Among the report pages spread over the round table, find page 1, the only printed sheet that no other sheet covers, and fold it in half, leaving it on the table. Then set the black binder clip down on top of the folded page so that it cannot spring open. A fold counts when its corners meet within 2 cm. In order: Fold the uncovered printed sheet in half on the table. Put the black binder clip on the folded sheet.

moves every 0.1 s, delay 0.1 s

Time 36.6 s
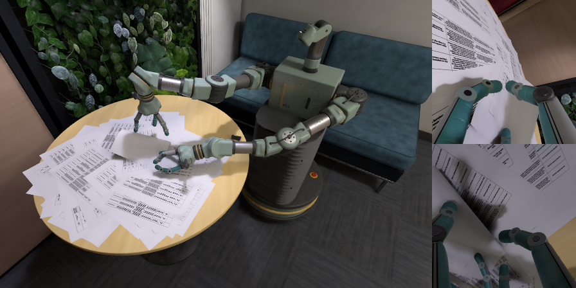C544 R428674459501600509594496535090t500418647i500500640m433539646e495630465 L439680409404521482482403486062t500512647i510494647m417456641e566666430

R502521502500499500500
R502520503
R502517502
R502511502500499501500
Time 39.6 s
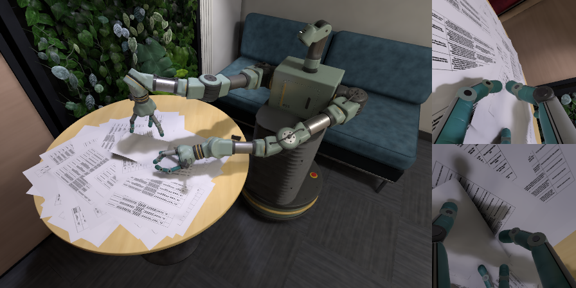C544 R420675462502600509595496532091t500418647i500500640m432539646e485631475 L439679409404521482482403486062t500512647i510494647m417457641e566666430

hold
hold
hold
L503498501500500500500
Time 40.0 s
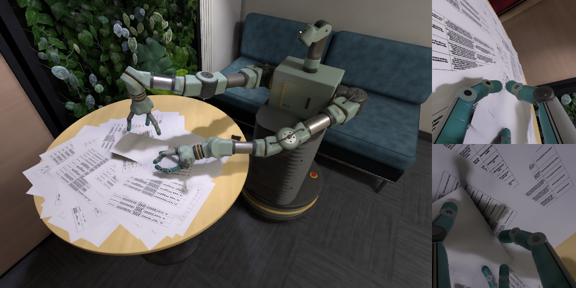C544 R419674462501600508595496532091t500418647i500500640m432539646e485631476 L439680409404521482482403486062t500512647i510494647m417456641e566666430

hold
hold
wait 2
R500498502500500501500
R498497503500500502500
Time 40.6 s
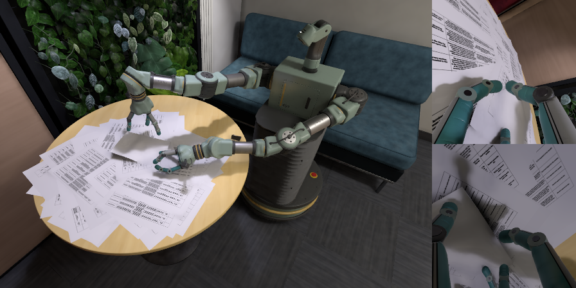C544 R419674462501600508595496532091t500418647i500500640m432539646e485630476 L439679409404521482482403486062t500512647i510494647m417455641e566666429

L503499502
hold
hold
hold
R503506504500502499500 L503500502
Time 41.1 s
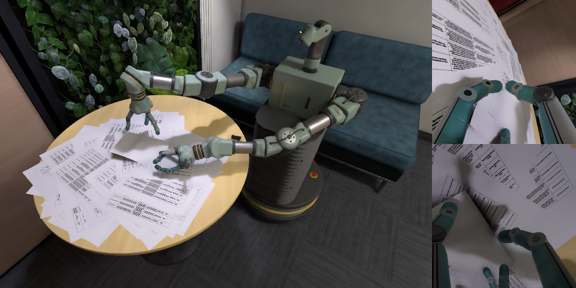C544 R418674463500600508595498532091t500418647i500500640m432539646e485630476 L439679409404521482482403486063t500512647i510494647m417455640e566666429

R503514506500503498500 L503501502
R504519506500504498500
R503519505 L503501501
R504518504500502500500
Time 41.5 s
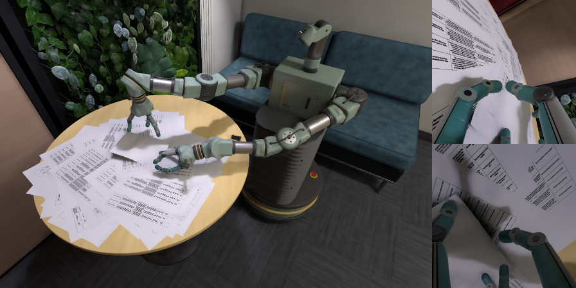C544 R418680464502600508596496529091t500418647i500500640m432539646e485634474 L439680409404521482482403485062t500512647i510494647m417456641e566666429

R504516505500503500500
R504515504500503500500
R504512504500503500500
R503511503
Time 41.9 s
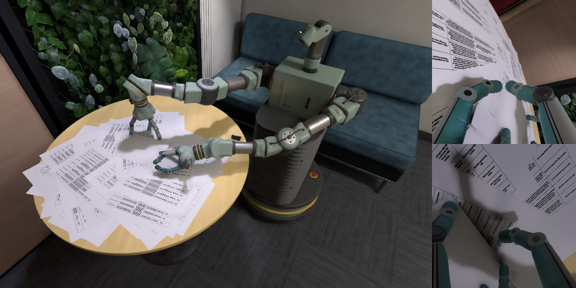C544 R419685466502600508597496526091t500418647i500500640m432539646e486637472 L439680409404521483482403485062t500512647i510494647m417456641e566667429

R503509502500502500500
hold
hold
R501506502
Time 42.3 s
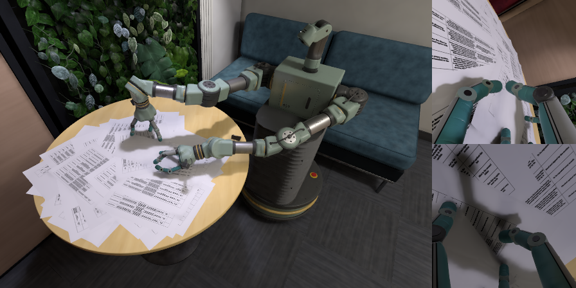C544 R419686466502600506597497524091t500417646i500500640m433539646e487638471 L439680409404521482482403486062t500512647i510494647m417456641e566666430

R501504502t500501500
R501498502
R502490501
R506481499
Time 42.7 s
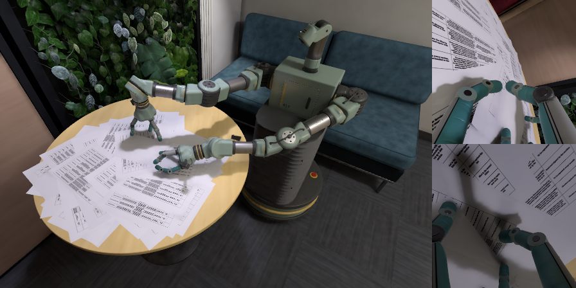C544 R419686466502600507597496524091t500418646i500500640m433539646e487638471 L439680409404521482482403485062t500512647i510494647m417457641e566667430

R512475496
R521476492501500500500
R527481490
R527488490
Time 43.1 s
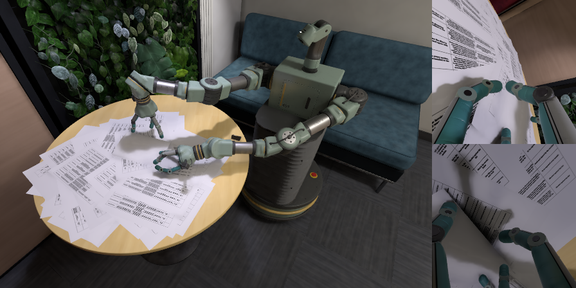C544 R424679464502600508597496524091t500418646i500500640m432539646e492633467 L439680409404521483482403485062t500512647i510494647m417457641e566667429

R523494493
R515497496
hold
hold
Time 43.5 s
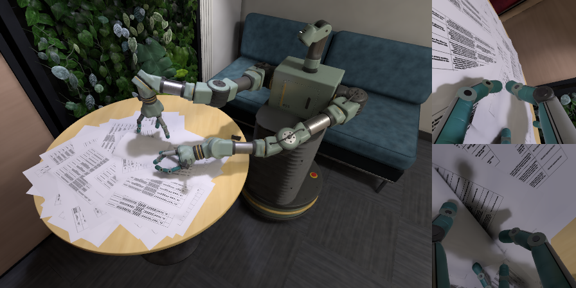C544 R430677462502600508597496524091t500418646i500500640m432539646e497633463 L439680409404521482482403485062t500512647i510494647m417457641e566667430

hold
hold
R501505501
R501512501500499500500
R502517503500500500500
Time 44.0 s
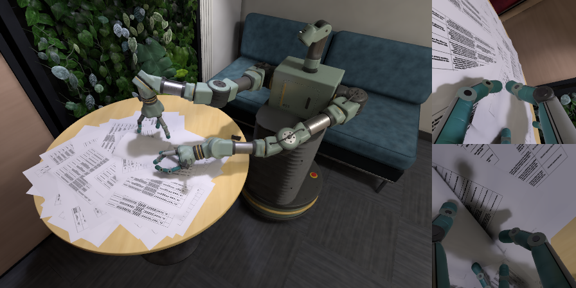C544 R430679462503600508597496524091t500418646i500500640m432539646e497634462 L439680409404521482482403485062t500512647i510494647m417457641e566666430

R502518503
R502515503500501500500
R502513503
R502511502500501500500
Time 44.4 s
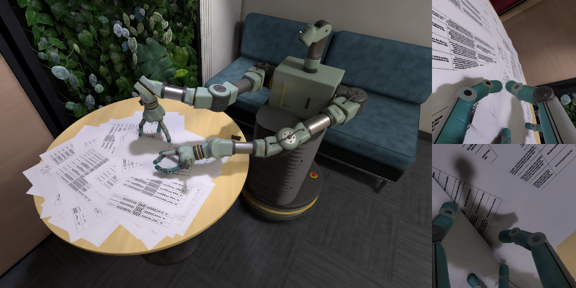C544 R430685463503600508597495524091t500418646i500500640m432539646e498638461 L439680409404521482482403485062t500512647i510494647m417457641e566667429

R502509502
R502506501
L502499501
R501506501 L502493501
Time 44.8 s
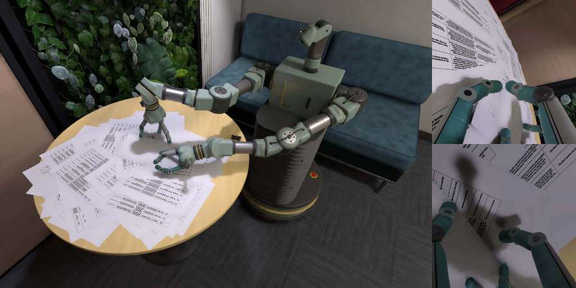C544 R430686463502600507597497523091t500418646i500500640m432539646e498639461 L439680409404521482482403485062t500512647i510494647m417456641e566666430

L503486501
R501505501502501499500m500500501 L509478499499500498500
R502504501 L518472496500499495500
R502498501 L533468491501498492500
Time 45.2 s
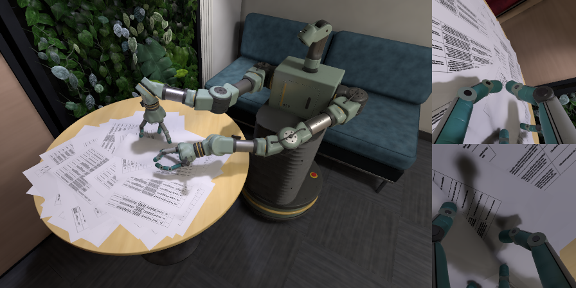C544 R430686463502600507597497523091t500418646i500500640m432539646e498639461 L441674408404523482480403486063t500512647i510494647m417452640e568664426

R502489501 L546466487502498489500
R502477502 L557468483502498488500
R503465503 L562471482502498488500
R505456504 L565475481502498487500e546466455
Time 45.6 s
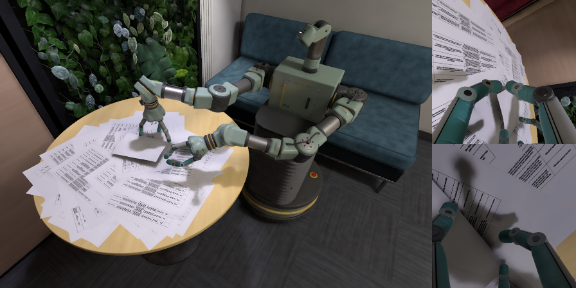C544 R430682463503600508597495523091t500418646i500500640m432539647e498637461 L455666404408533480470406484063t500512647i510494647m417452640e577659412

R507455505 L562479482502498488500
R506466504 L544486487501499491500
L524493494
hold
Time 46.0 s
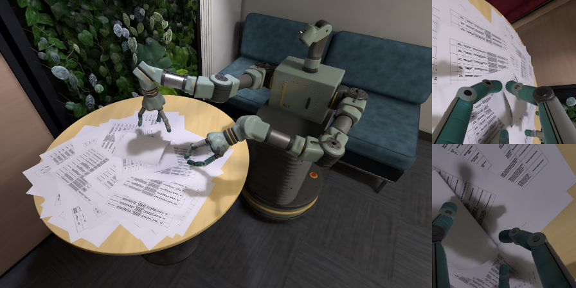C544 R432669464503600508597496522091t500418646i500500640m432539647e499626463 L474660398413544478459411482063t500512647i510494647m417452640e592648398

L502498500501500499500
hold
hold
hold
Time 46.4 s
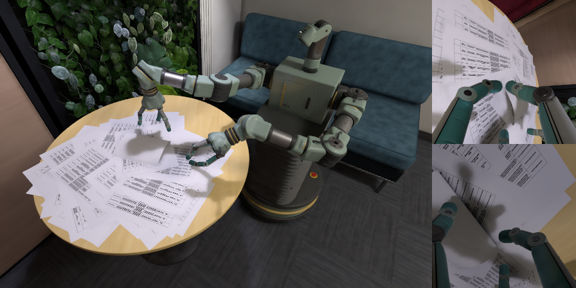C544 R432669464503600509597495522091t500418646i500500640m432539647e499626463 L474659398414545479458411481063t500512647i510494647m417452640e593648398

hold
hold
L500499500
L500499499
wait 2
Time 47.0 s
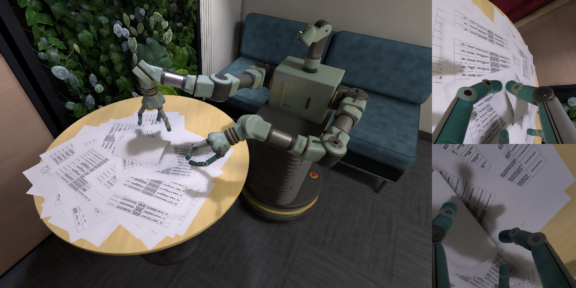C544 R432669464503600509597495522091t500418646i500500640m432539647e499626463 L473660397414546479458411481063t500512647i510494647m417452640e592648398

L501498500
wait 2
R502492501t500515501i526515508m505497500 L522493494500499496500
R503486500t500523501i544525507m510494500 L544487487501498492500
R508479500t500522500 L561483481502497489500
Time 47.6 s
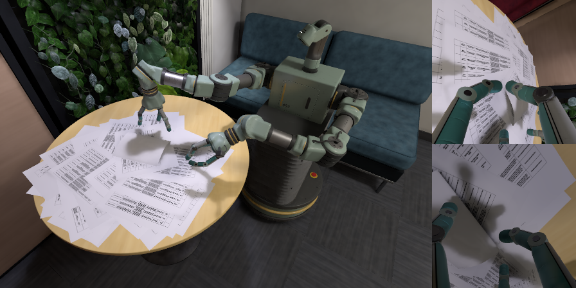C544 R432668464503600508597495522091t500426647i510506644m435538647e499625464 L476659396415547478456412480063t500512647i510494647m417452640e596645396

R514476499t500518499i526515500m509495499 L565484480503497488500
R518477498t500508500m509495500 L565486479502498489500
R521481498t500506500m510494500 L565488479502498491500
R521485499m510494500 L566488479501499494500
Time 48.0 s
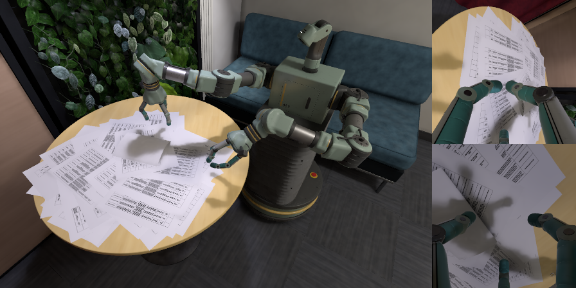C544 R436661464503600508597495522093t500447647i543525647m447531647e503620462 L498654389422558477446419477063t500512647i510494647m417452640e613637388

R520489499t500506499i491495499 L565489479
R516492499t500501500i501500500m502499500 L560490481
R513495499t500505500i494497500m507496500 L553492483
R508497500t500498500i505503500m501499500 L543494487
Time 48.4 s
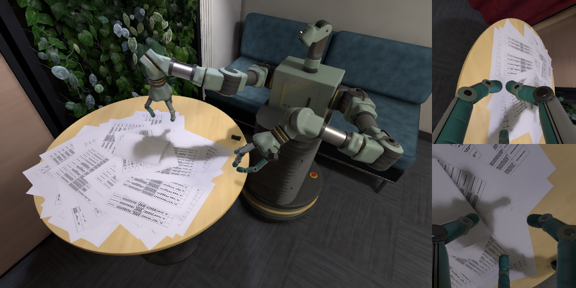C544 R442658463503600508597496522083t500451647i540523646m454526647e508618460 L519651382424561477444421476063t500512647i510494647m417452640e632636384

Ri503502500 L533495490
L521496494
hold
hold
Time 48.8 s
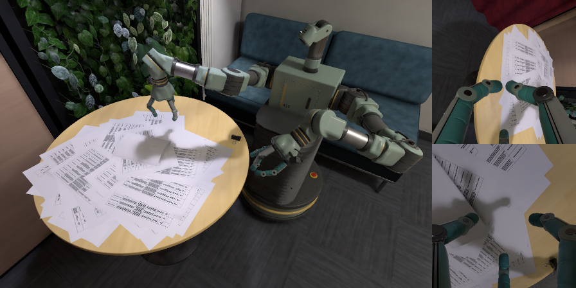C544 R443658463503600509597495522085t500449646i543525646m456525647e509618459 L529650378424561477444421476063t500512647i510494647m417452640e640636383

hold
L500499501
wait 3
R500498501
L500499501
hold
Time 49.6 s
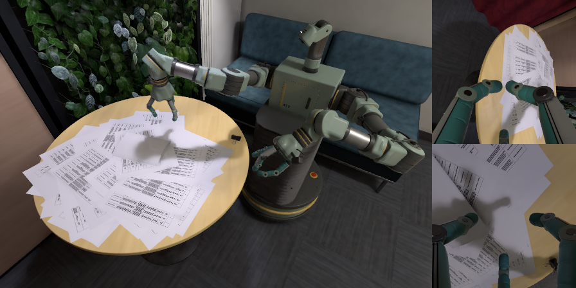C544 R443658463503600509597495523085t500449646i544525646m456525647e509618459 L530650378424561477443421476063t500512647i510494647m417452640e640636383

R500499501
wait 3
R500499502
R500499503500502501500
R499499505500504501500
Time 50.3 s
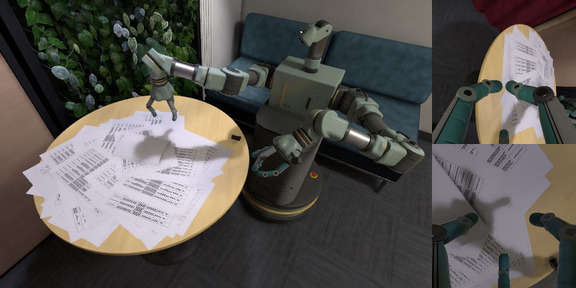C544 R443658463503600509597495522085t500449646i544525646m456525647e509618460 L529650378424561477443421476063t500512647i510494647m417452640e640636383

R498499506500506502500
R497498508500507502500
R496498510500509502500
R495498512500510503500
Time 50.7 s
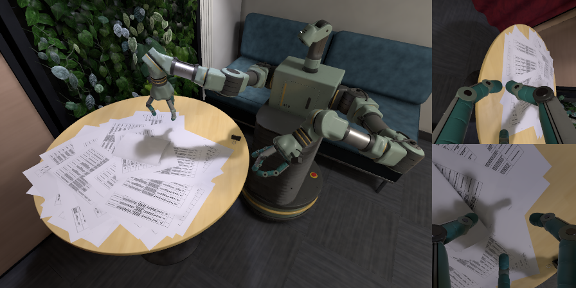C544 R442658465502600509599497517085t500449646i544525646m456525647e508618459 L529650378424561477443421476063t500512647i510494647m417452640e640636383

R494498513499512503500e492511501
R493498514499514504500
R492497516500516505500
R491496518500518506500
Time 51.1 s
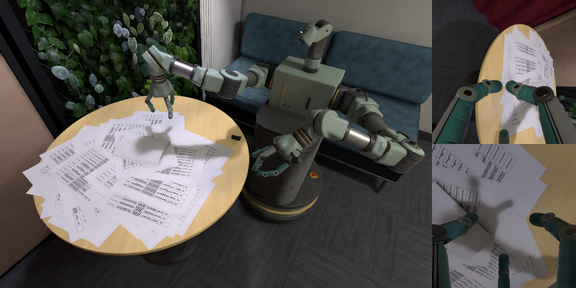C544 R439657469499600508600501501085t500449646i544525646m456525647e506622460 L529650378424561477443421476063t500512647i510494647m417452640e640636383

R491495519500519506500
R491494520499520507500
R491493520499521508500
R490492521499522509500e490519502
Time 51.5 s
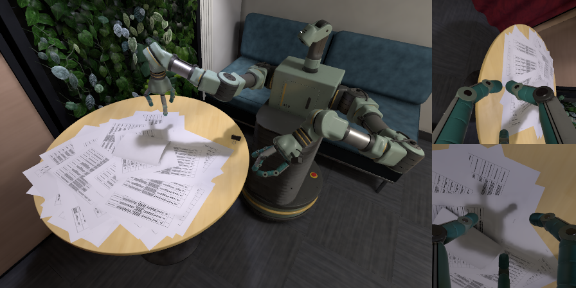C544 R436656475493599508597509479085t500449646i544525646m456525647e504625460 L529650378424561477443421476063t500512647i510494647m417452640e640636383

R490491522499523510500
R490489523498524512500
R490486522498525513500
R491484522497525514500
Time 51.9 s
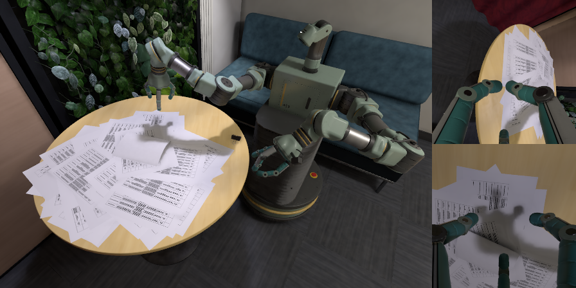C544 R432653483484598510586519453085t500449646i544525646m456525647e500630461 L529650378425561477443421476063t500512647i510494647m417452640e640636383

R491482520497525516500
R492481519497525517500e487524505
R493478517497525519500e489526504
R494476515496524520500e489526505
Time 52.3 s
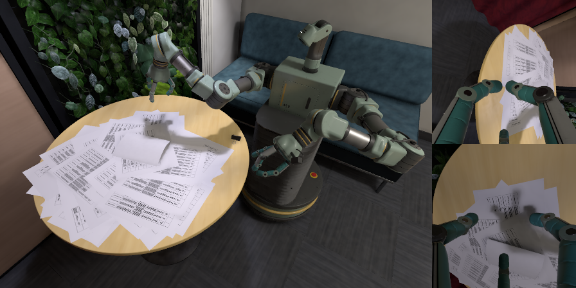C544 R428647489469594514564531430085t500449646i544525646m456525647e496637462 L529650378424561477443421476063t500512647i510494647m417452640e640636383

R495474512495523522500
R497472509494522523500
R499470504494520525500
R501469499494518526500
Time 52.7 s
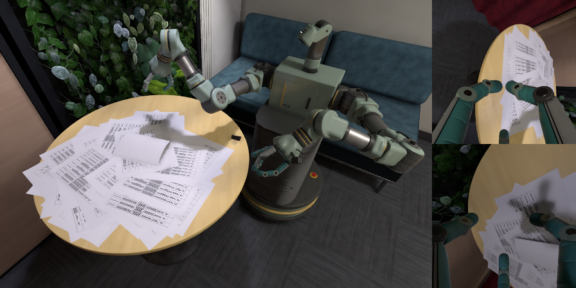C544 R426639493451585520533539414085t500449646i544525646m456525647e493645464 L529650378424561477443421476063t500512647i510494647m417452640e640636383

R504469494493515527500
R506469488493513528500
R509470482493510528500
R511472476494507528500
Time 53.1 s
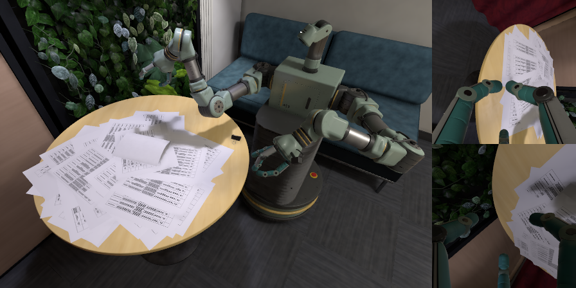C544 R426628491430567525504539408085t500449646i544525646m456525647e490654467 L529650378424561477443421476063t500512647i510494647m417452640e640636383

R514474471495503528500
R516476467498499528500
R517478465502496527500e489529518
R518480463508494526500e488527520
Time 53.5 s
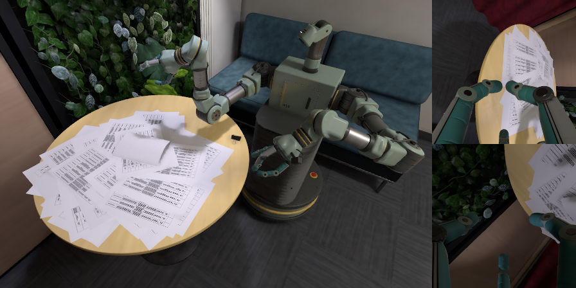C544 R430619481413542525489533406085t500449646i544525646m456525647e487664472 L529650378424561477443421476063t500512647i510494647m417452640e640636383

R518482462514493525500e486524523
R517484461520493525500e484520526
R515485459526492525500e482518530
R513488456531492526500e481516533
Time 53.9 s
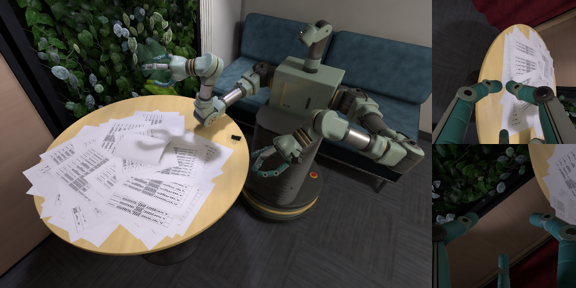C544 R435612468403511523484545412085t500449646i544525646m456525647e483671479 L529650378424561477443421476063t500512647i510494647m417452640e640636383

R513494450535490526500e480514536
R512504444538489526500e480512538
R511516440541488525500e480511542
R501499499501499500500
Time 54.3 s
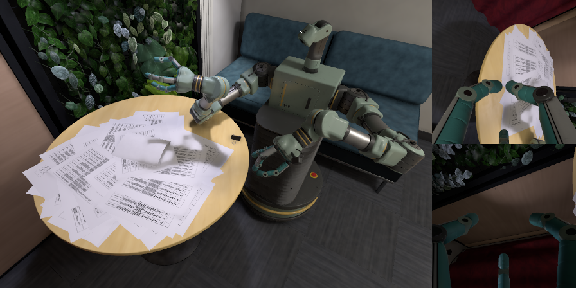C544 R438609457402485515478563425085t500449646i544525646m456525647e479674485 L530650378424561477443421476063t500512647i510494647m417452640e640636383

hold
hold
hold
hold
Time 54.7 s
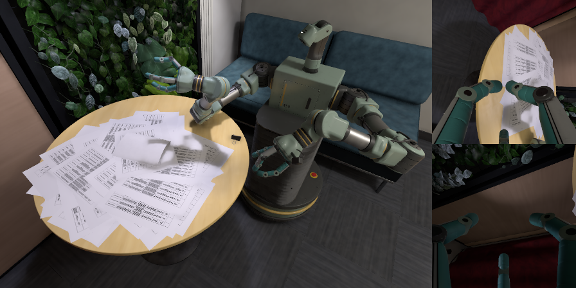C544 R439609456402484514479564426085t500449646i544525646m456525647e479674485 L530650378424561477443421476063t500512647i510494647m417452640e640636383

R499498502
R499495502e500496500 L500495501e499497500
R499489503e500490500 L500489501e499492500
R501481503e500483500 L500481501e499484500
R502475502e500477500 L501475501e498478500
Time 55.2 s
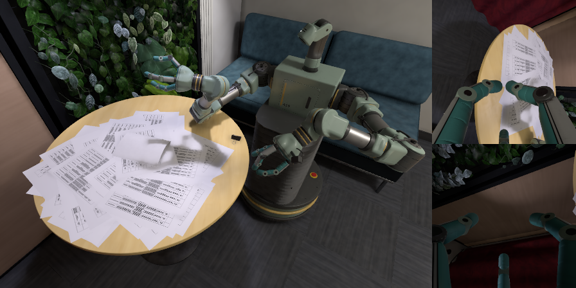C544 R438606456402485515479564426085t500449646i544525646m456525647e479671485 L529647378424561477443421476063t500512647i510494647m417452640e640633383

R502469501e500471499 L501469501e498473500
R501465501e500468498 L501465501e498470500
R501467501e500469499 L501467501e498471500
R501468501e500470500 L501468501e498472500
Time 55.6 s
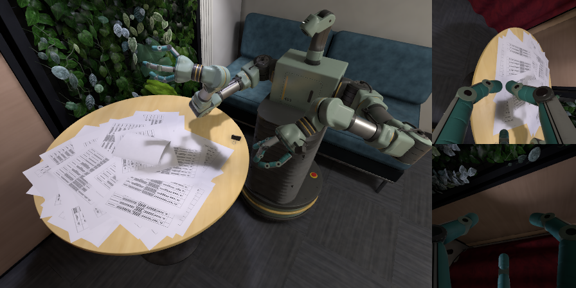C544 R438597456402485515479564426085t500449646i544525646m456525647e479663485 L529638378424561477443421476063t500512647i510494647m417452640e640626383

R501470501e499471501 L501470501e498473500
R501471501e499473501 L501472501e498475500
R501473501e500475501 L501474501e498476500
R501472501e500473500 L501473501e498475500
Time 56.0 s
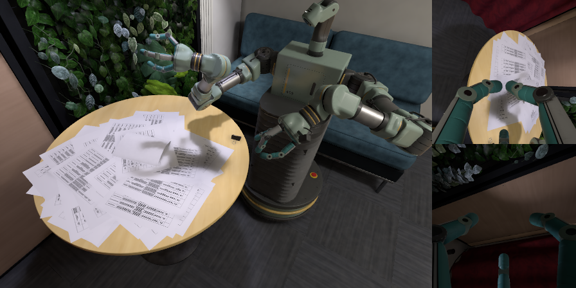C544 R438587456402485515479564426085t500449646i544525646m456525647e479653485 L529628378424561477443421476063t500512647i510494647m417452640e640616383

R501472501e500474501 L500473501e498475500
R501472501e500473501 L501472501e498474500
R501471501e500473501 L501471501e498474500
R501471501e500472501 L501470501e498473500
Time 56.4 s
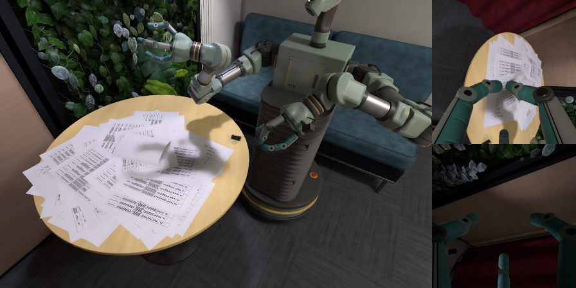C544 R438577456402485515479564426085t500449646i544525646m456525647e479642485 L529618378425561477443421476063t500512647i510494647m417452640e640605383

R501470501e499471500 L501470501e498472500
R501472501e499474500 L501472501e498475500
R501475501e500477501 L501476501e498478500
R501476501e500477501 L501476501e498478499
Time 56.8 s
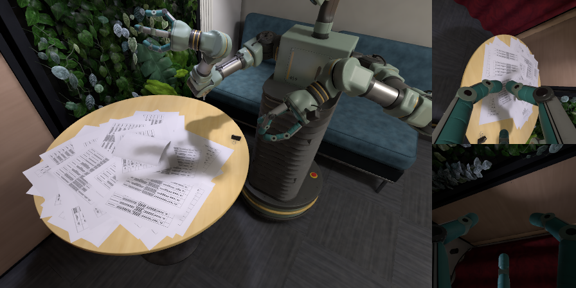C544 R438568456402485515479564426085t500449646i544525646m456525647e479633485 L529609378425561477443421476063t500512647i510494647m417452640e640596383

R502477501e500477503 L500477501e499478499
R502480502e499480503 L501480501e499481499
R501486502e499486502 L501487501e499488499
R501493501
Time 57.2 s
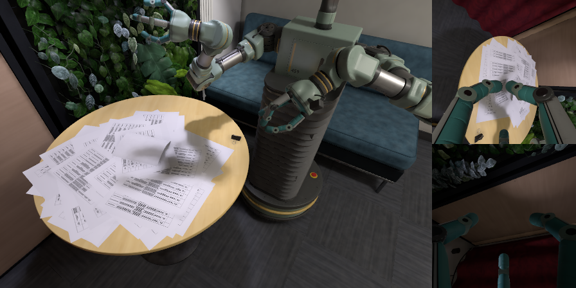C544 R438562456402485515479564426085t500449646i544525646m456525647e479627485 L529603378424561477443421476063t500512647i510494647m417452640e640590383

hold
hold
hold
hold
hold
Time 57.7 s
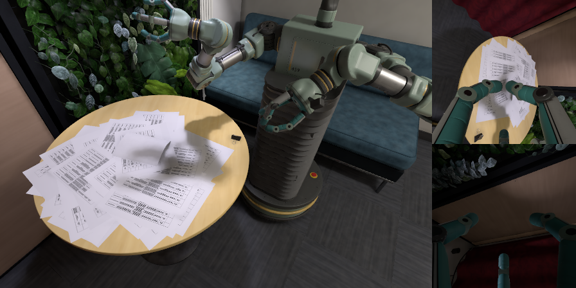C544 R438561456402485515479564426085t500449646i544525646m456525647e479626485 L529603378425561477443421476063t500512647i510494647m417452640e640588383

R501497502500501501500
R501495503502501502500
R501492504505502503500
R501488506509503505500
R502484508512505507500
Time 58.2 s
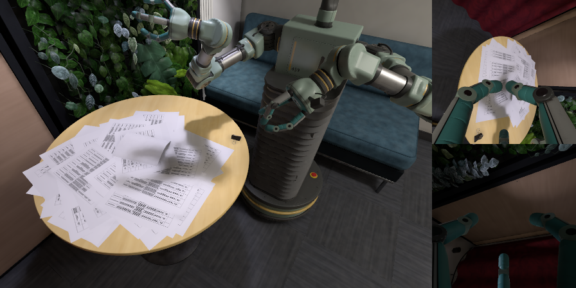C544 R438560457403482516476566429085t500449646i544525646m456525647e478625487 L529602378424561477443421476063t500512647i510494647m417452640e640588383

R503479509516507510500e493498511
R504475509519508512500e493498512
R505472509523510514500e491497515
R508469508526512515500e489497519
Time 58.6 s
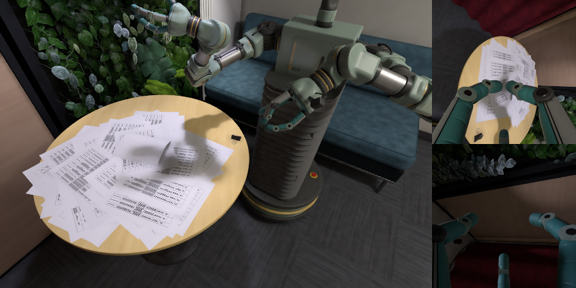C544 R439553459407468519463575445085t500449646i544525646m456525647e476624491 L529602378424561477443421476063t500512647i510494647m417452640e640588383

R510467507529514517500e488495521
R513465504531515519500e487494524
R516466500534517521500e487493526
R519467496536519522500e487493528
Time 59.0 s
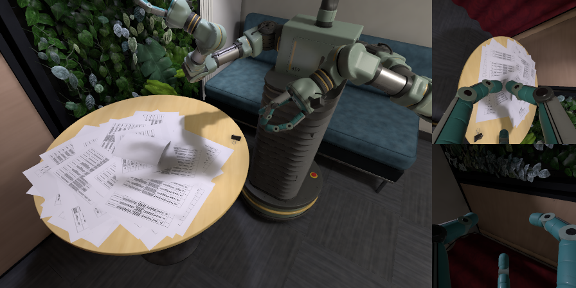C544 R442541461419444518442579479085t500449646i544525646m456525647e472623498 L529602378424561477443421476063t500512647i510494647m417452640e640588383

R522469490538521524500e487493531
R524473485540522525500e487492533
R526480479541523526500e488492534
R527487474542524528500e489492536
